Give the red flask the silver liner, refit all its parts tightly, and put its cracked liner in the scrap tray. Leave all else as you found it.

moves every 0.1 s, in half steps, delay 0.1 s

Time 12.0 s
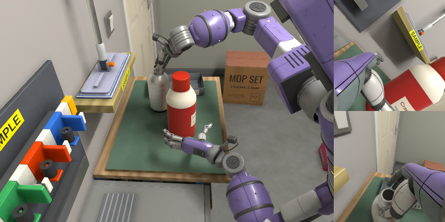C539 R482629484452588504509500600060t515510624i522585625m504586625r488579622e573584484 L509657423482500598598500518096t515536606i521370607m504369608r487369605e563673311

Rt500484499i500512500m500515500r500517500
Rt500488499i500507500r500515499
Ri500505499
hold
Rr500501500
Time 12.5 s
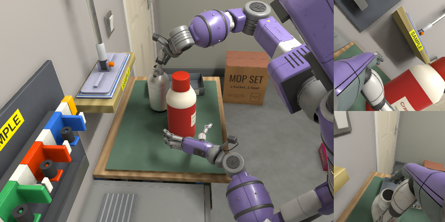C539 R482629484452588504509500600096t515488623i521603625m503606625r488606621e573584484 L509657423482500598598500518096t515536606i521370607m504369608r487369605e563673311

R506492500
R512480499
R519464495500502498500
R524448488499506494500
R525434475495512489500
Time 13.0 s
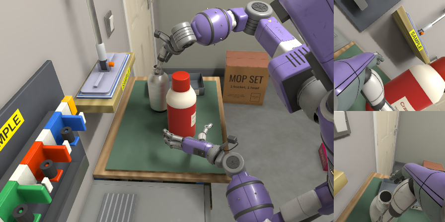C539 R485625484452588504510500600096t516488623i522606624m503606625r488607621e575584485 L509657423482500598598500518096t515536606i521370607m504369608r487369605e563673311

R521428462493520479500
R518430448491524473500
R520442439491526471500e457410434
R524460432491526473500e465410426
R531478424491526473500e470418421
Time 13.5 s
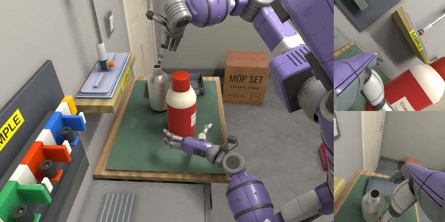C539 R491608473470595505527503596096t516488623i522606624m504606625r488607621e568566475 L509657423482500598598500518096t515536606i521370607m504369608r487369605e563673311

R534494415491526473500e466442430
R535504411489526474500
R533508418490524476500
R528510431493520479500
R519506454494512485500
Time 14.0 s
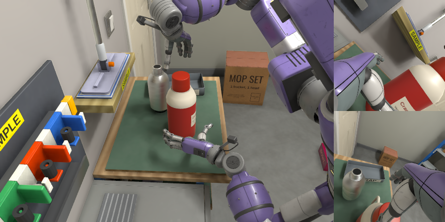C539 R501606451493600502550502587096t516488623i522606624m504606625r488607621e559552458 L509657423482500598598500518096t515536606i521370607m504369608r487369605e563672311

R509504477
hold
hold
hold
hold
